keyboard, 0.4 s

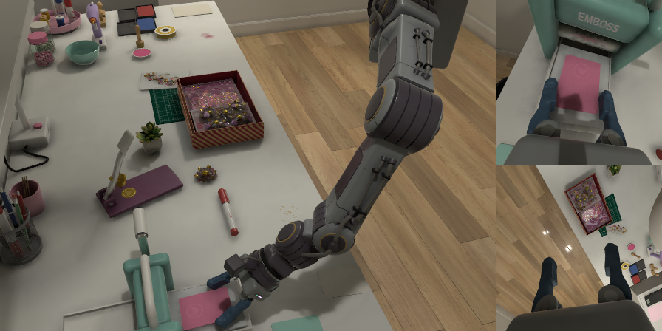R 52 286 1199, -15 98 -16, -99 -15 -3, 72. L -50 718 465, -75 64 -19, -25 -1 97, 62. Base. Camera 775, 0 66 76, 100 0 0

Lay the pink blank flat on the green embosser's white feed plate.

L> f1 z10
